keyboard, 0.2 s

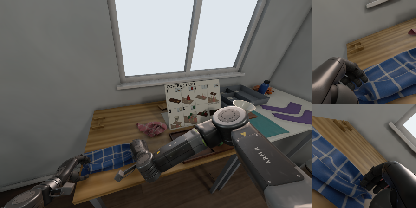R -96 547 361, -10 93 34, -43 -35 83, 46, tips 15 16 124, 21 77 125, 4 77 125, -13 78 122, -28 80 109. L -312 547 283, 26 87 42, 27 35 -90, 46, tips 15 -16 125, 21 -77 125, 4 -77 126, -13 -78 122, -28 -80 109. Base. Camera 1354, 1 55 83, 100 -1 0

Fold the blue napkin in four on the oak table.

R> r1 L> r1 x1
